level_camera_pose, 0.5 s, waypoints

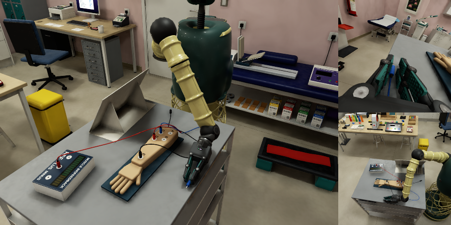R 77 770 722, -43 35 -83, -89 1 46, 17. Base. Camera 800, 0 54 84, 100 1 0
R519693430457535417411501546017 B500500500

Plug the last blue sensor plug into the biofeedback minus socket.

R519693430457535416411500546001
